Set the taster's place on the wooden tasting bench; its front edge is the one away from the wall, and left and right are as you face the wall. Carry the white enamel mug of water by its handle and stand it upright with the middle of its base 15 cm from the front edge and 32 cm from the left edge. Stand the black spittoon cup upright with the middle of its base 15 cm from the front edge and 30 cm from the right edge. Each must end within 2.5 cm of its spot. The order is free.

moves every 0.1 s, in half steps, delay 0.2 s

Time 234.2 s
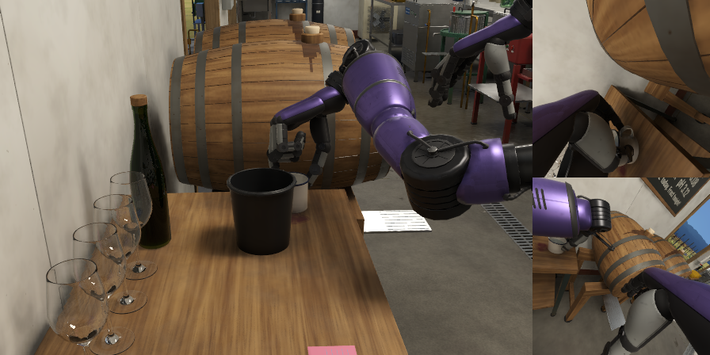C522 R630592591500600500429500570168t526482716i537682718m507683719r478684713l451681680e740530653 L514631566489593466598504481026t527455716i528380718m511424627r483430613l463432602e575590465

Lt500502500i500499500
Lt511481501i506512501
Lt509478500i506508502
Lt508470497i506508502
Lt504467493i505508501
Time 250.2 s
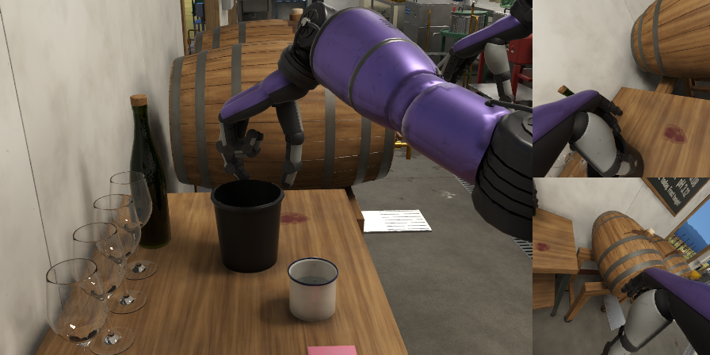C522 R630592591500600500429500570168t526482716i537682718m507683719r478684713l451681680e740530653 L494606513500600500587500451098t526476717i541322720m511380720r483430616l462432604e575558385

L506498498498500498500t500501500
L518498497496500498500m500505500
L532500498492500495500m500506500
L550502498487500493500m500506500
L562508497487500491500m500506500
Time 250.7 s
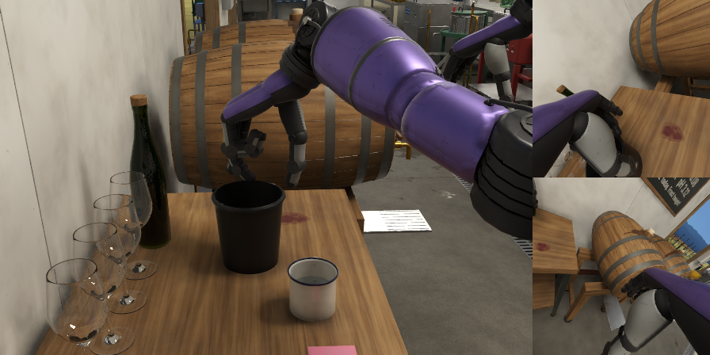C522 R630592591500600500429500570168t526482716i537682718m507683719r478684713l451681680e740530653 L497606513501600498587498451097t526478717i541322720m511387719r483430616l462432604e575558385

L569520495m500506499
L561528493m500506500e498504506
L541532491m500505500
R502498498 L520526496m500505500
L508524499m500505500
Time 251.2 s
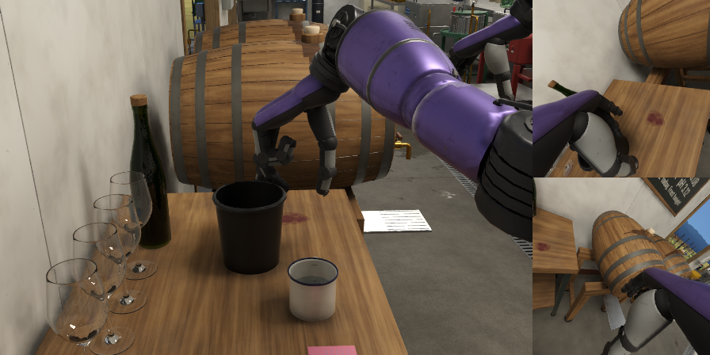C522 R630592591500600500429500570168t526481716i537682718m507683719r478684713l451681680e740530653 L512611511504600491587492452092t526478717i541322720m511397719r483430616l462432604e576558384

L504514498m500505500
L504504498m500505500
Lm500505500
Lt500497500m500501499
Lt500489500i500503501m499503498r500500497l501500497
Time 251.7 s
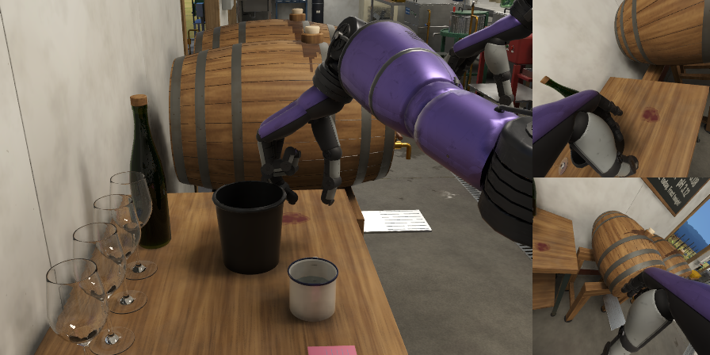C522 R630592591500600500429500570168t526482716i537682718m507683719r478684713l451681680e740530653 L514616511506599491587490452088t526478717i541322720m511405719r483430616l462432604e576559382

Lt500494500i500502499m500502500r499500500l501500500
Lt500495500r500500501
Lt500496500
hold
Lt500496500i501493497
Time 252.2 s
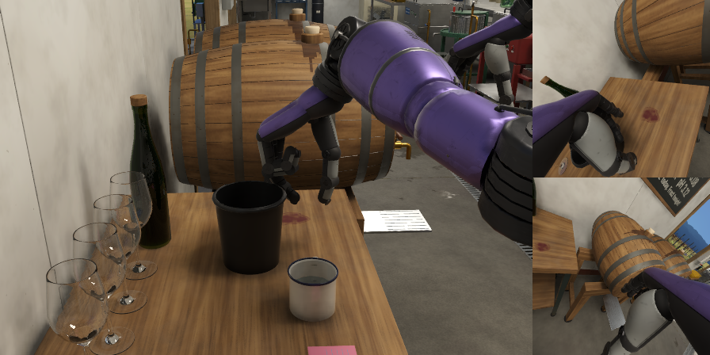C522 R630592591500600500429500570168t526481716i537682718m507683719r478684713l451681680e740530653 L514616511506599491587490452075t527470718i540331722m511408719r482430616l463432604e576559382

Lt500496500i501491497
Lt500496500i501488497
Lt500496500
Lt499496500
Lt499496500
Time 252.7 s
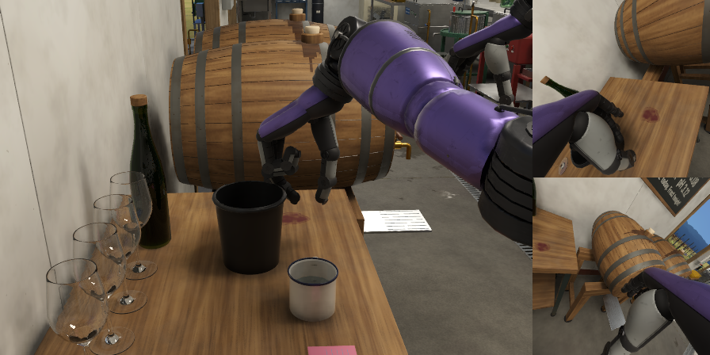C522 R630592591500600500429500570168t526482716i537682718m507683719r478684713l451681680e740530653 L514616511506599491587490452070t527464718i541326721m511408719r483430616l463432604e576559382

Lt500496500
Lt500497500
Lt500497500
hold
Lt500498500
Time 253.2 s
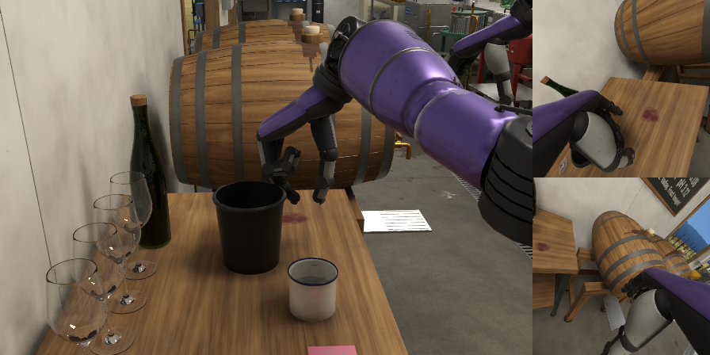C522 R630592591500600500429500570168t526482716i537682718m507683719r478684713l451681680e740530653 L514616511506599491587490452067t526458718i541322720m511408719r483430616l463432604e576559382

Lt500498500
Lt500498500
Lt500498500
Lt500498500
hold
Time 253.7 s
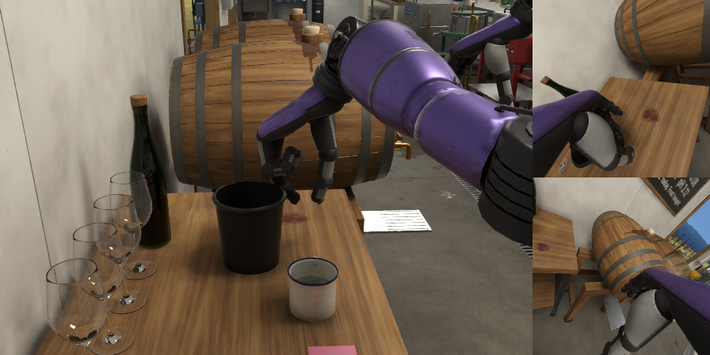C522 R630592591500600500429500570168t526481716i537682718m507683719r478684713l451681680e740530653 L514616511506599491587490452064t527455718i541322720m511408719r483430616l463432604e576559382

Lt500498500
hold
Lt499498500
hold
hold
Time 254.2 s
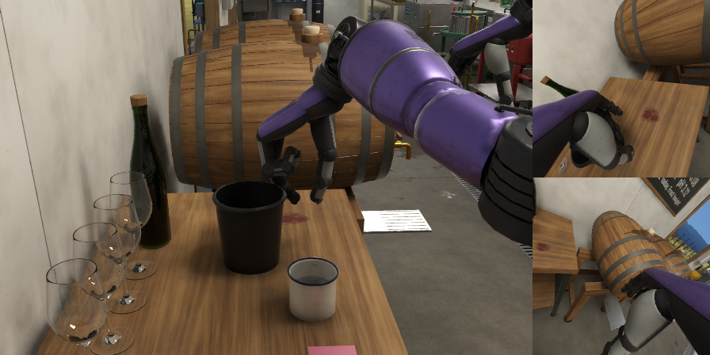C522 R630592591500600500429500570168t526482716i537682718m507683719r478684713l451681680e740530653 L514616511506599491587490452061t527453717i541322720m511408719r483430616l463432604e576559382

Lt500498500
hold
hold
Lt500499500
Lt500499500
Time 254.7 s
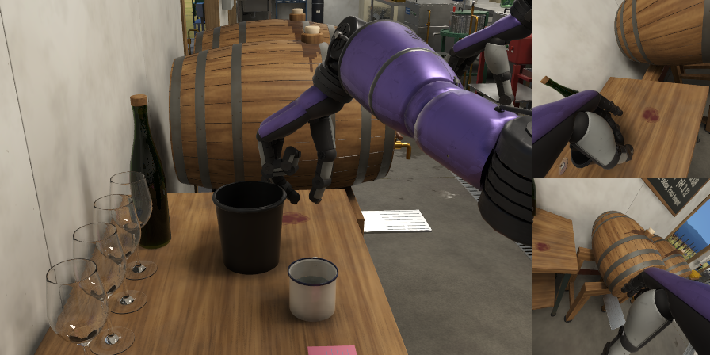C522 R630592591500600500429500570168t526482716i537682718m507683719r478684713l451681680e740530653 L514616511506599491587490452058t526450717i541322720m511408719r483430616l463432604e576559382

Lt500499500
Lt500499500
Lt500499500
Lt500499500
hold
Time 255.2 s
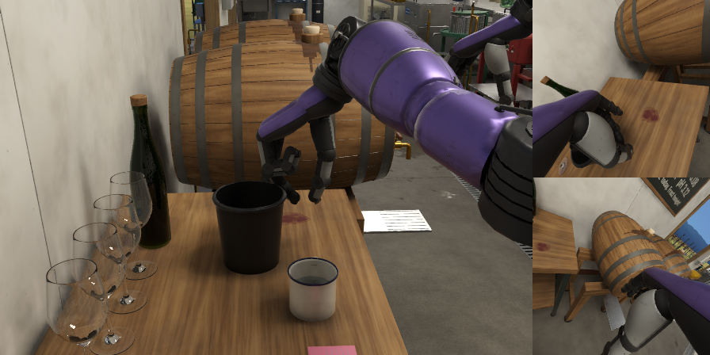C522 R630592591500600500429500570168t526482716i537682718m507683719r478684713l451681680e740530653 L514616511506599491587490452057t527449717i541322720m511408719r483430616l463432604e576559382

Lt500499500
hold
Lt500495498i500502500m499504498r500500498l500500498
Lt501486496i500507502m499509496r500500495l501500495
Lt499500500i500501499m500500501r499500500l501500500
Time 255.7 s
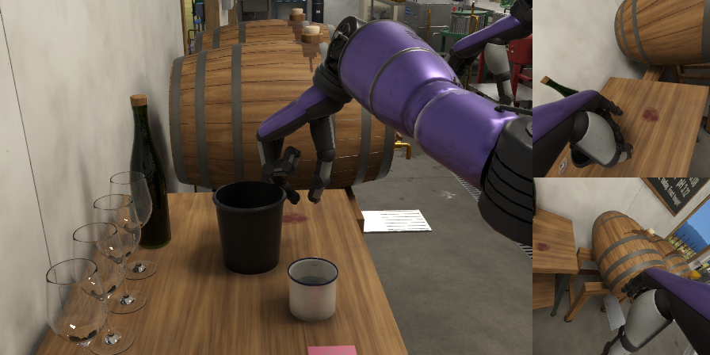C522 R630592591500600500429500570168t526482716i537682718m507683719r478684713l451681680e740530653 L514616511506599491587490452056t527447717i541322720m511409719r483430616l463432604e576559382

Lt499505502m501496502r500500502
Lt499508503l500500503
Lt500502501i501493497
Lt500498500i501492497
Lt500497500i501489497
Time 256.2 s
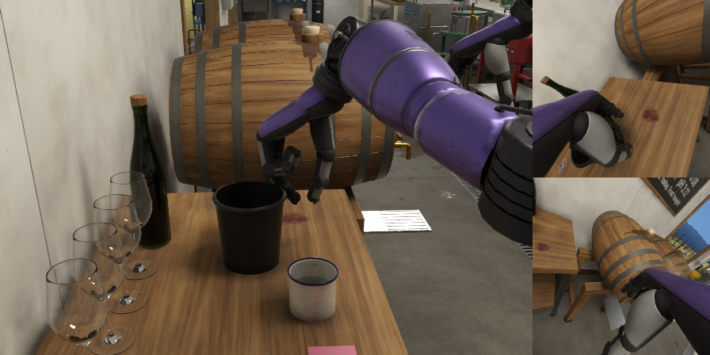C522 R630592591500600500429500570168t526482716i537682718m507683719r478684713l451681680e740530653 L514616511506599491587490452050t526447718i541332722m511409719r483430615l463432604e576559382

Li501488497
Lt500498500
Lt500498500
hold
hold
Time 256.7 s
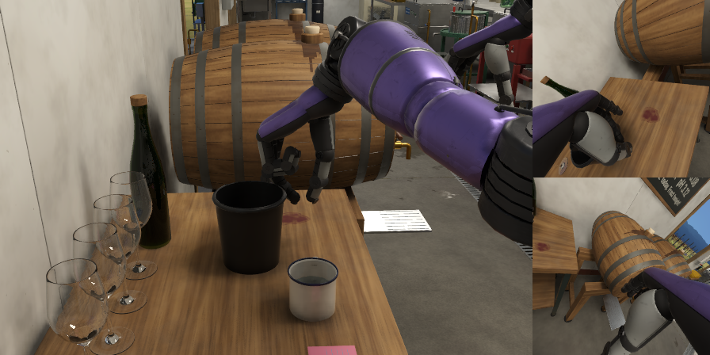C522 R630592591500600500429500570168t526482716i537682718m507683719r478684713l451681680e740530653 L514616511506599491587490452052t526443718i542320719m511409719r483430616l463432604e576559382

Lt500499500
Lt500499500
Lt500499500
Lt500495498i499505501m499504498r500500498l501500498
Lt501485495i499510503m499509496r500500495l501499495
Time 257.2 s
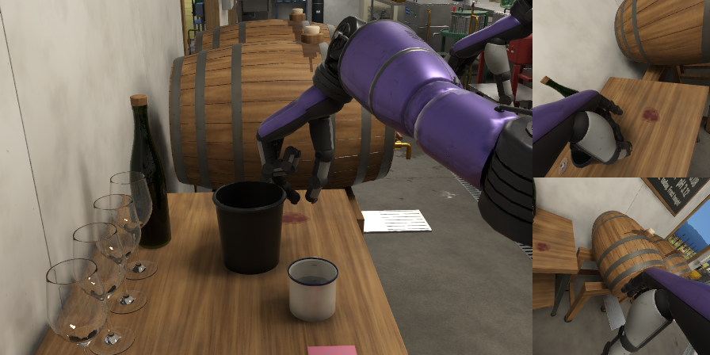C522 R630592591500600500429500570168t526482716i537682718m507683719r478684713l451681680e740530653 L514616511506599491587490452051t526441718i542320719m511409719r483430616l463432604e576559382

Lt500500501i500503500m500499500r500500501l500500501
Lt499506502i500501499r500500502
Lt499508502i500497498
Lt500500501m500499501
Lt500499500i501492497l501500500
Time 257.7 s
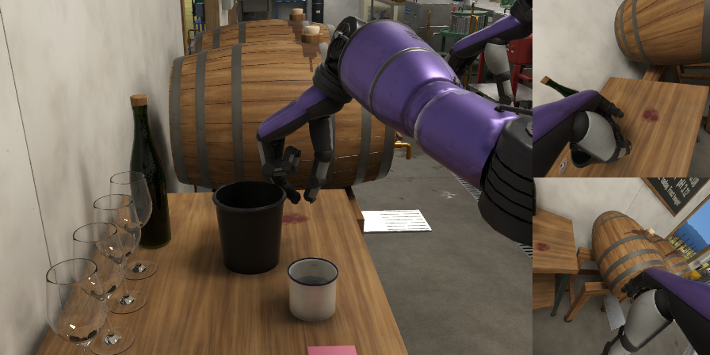C522 R630592591500600500429500570168t526481716i537682718m507683719r478684713l451681680e740530653 L514616511506599491587490452043t526440717i541332722m511409719r483430615l462432604e576559382

Lt500499500i501492497
Lt500497500
Lt500498500i501488497
hold
Lt500498500
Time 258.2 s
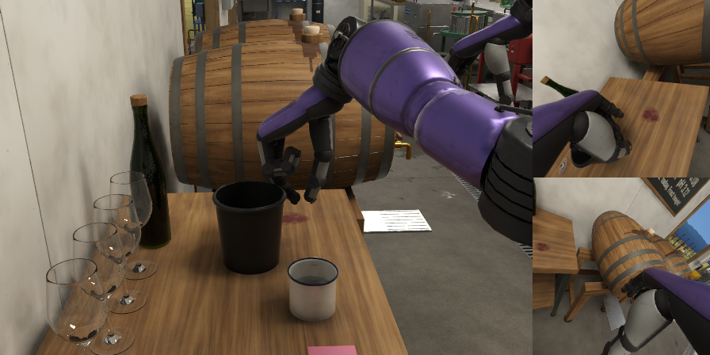C522 R630592591500600500429500570168t526482716i537682718m507683719r478684713l451681680e740530653 L514616511506599491587490452041t526438718i541331722m511409719r483430615l463432604e576559382

hold
Lt500498500i500497499
Lt500498500
hold
Lt500498500
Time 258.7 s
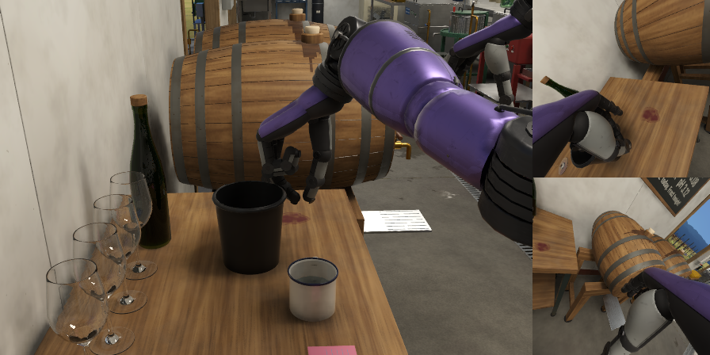C522 R630592591500600500429500570168t526482716i537682718m507683719r478684713l451681680e740530653 L514616511506599491587490452043t527435718i542322720m511409719r483430615l463432604e576559382

hold
Lt500498500
hold
Lt500497498i500501500m500503498r500500499l500500499
Lt501487495i499506502m499507496r500499495l501499496
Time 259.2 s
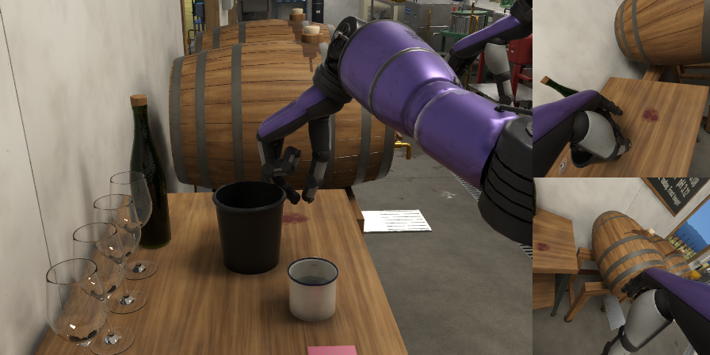C522 R630592591500600500429500570168t526482716i537682718m507683719r478684713l451681680e740530653 L514616511506599491587490452041t527433718i542322720m511409719r483430615l463432604e576559382

Lt499500500i500501499m500499500r499500500l501500500
Lt499504502r500500502l500500501
L502490498t499535502i501545498m501461502
L502478498t500539501i500538500m500453502r500500501l500500501
L502456498t500543500i500520498m500462500
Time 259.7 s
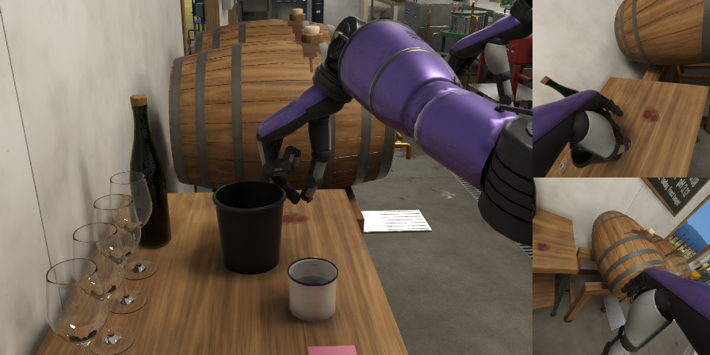C522 R630592591500600500429500570168t526481716i537682718m507683719r478684713l451681680e740530653 L514616511506599491587490452038t526432717i541326720m511408719r483430615l463432604e576559382

L502434498t500533499i500485498m499470499
L489424489502500502500t500530499i500476499m500472499
L466428475506498504500t500527500i500476500m500469500
L443452457508496505500t501521501i500475500m500472499e498492504
L424480446510496505500t500522499i499484501m500477500e505502490
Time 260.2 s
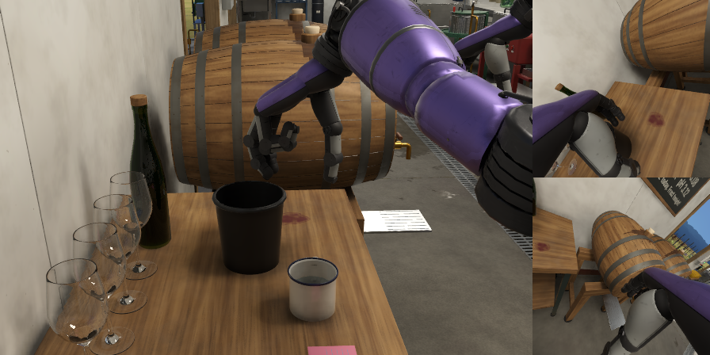C522 R630592592500600500429500570168t526482716i537682718m507683719r478684713l451681680e740530653 L512601510504600492587492452122t526492718i542343719m511344719r483430616l463432604e576556383

L422500444510496507500t500514498e505508486
L430508448508496507500i500494499m500494500
L445506460
L462504473
L477504484502498504500
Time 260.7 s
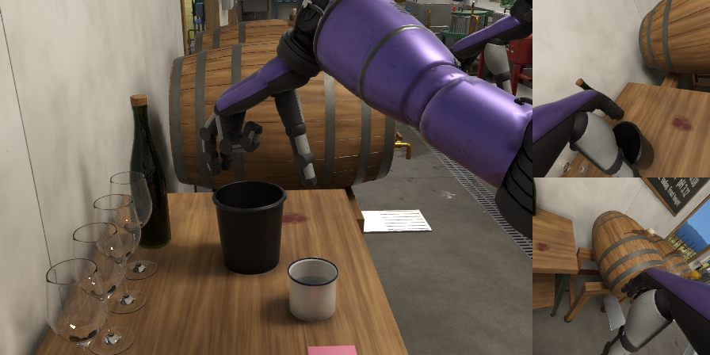C522 R630592591500600500429500570168t526482716i537682718m507683719r478684713l451681680e740530653 L492598497502600499589498454168t526518716i541321719m511317719r483430616l463432604e579556376

hold
hold
hold
L502498498
hold
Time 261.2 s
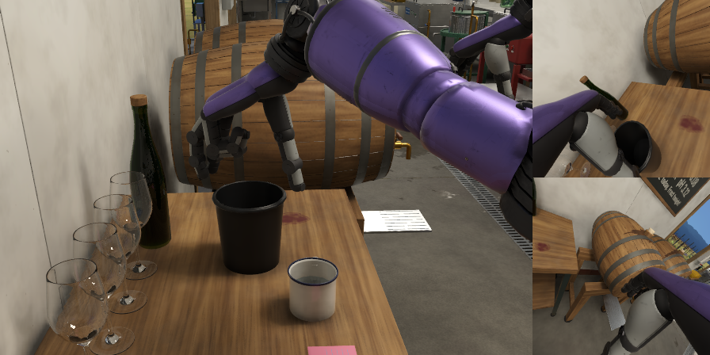C522 R630592591500600500429500570168t526481716i537682718m507683719r478684713l451681680e740530653 L488599495500600500589500454168t526519716i542319719m511317719r483430616l463432604e580556375

hold
hold
hold
hold
L502498498
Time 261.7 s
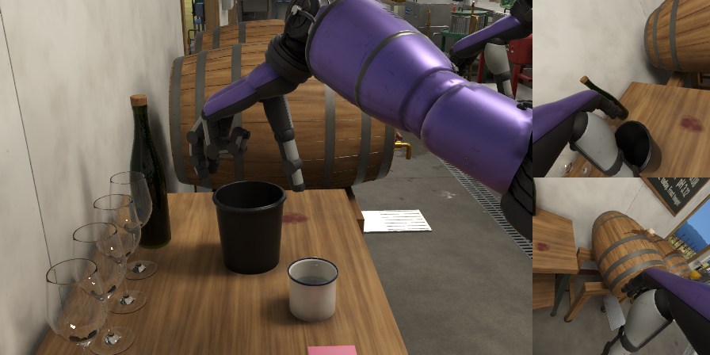C522 R630592591500600500429500570168t526482716i537682718m507683719r478684713l451681680e740530653 L488599495500600500589500455168t526519716i542319719m511317719r483430616l463432604e580557375

hold
hold
hold
hold
hold
